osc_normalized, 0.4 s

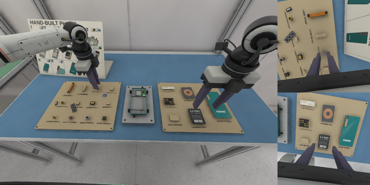R 400 -248 99, 0 1 -100, 1 -100 -1, 66. L 555 240 36, 0 0 -100, 100 1 0, 24. Base. Head 2 50. Camera 147 3 459, 65 2 -76, 3 -100 0

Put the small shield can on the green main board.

[0.000, 0.000, 0.000, 0.000, 0.000, 0.000, -0.03, 0.000, 0.000, -0.078, -0.001, 0.001, 0.014, 0.62, 0.000, 0.000, 0.000, 0.000, 0.000]
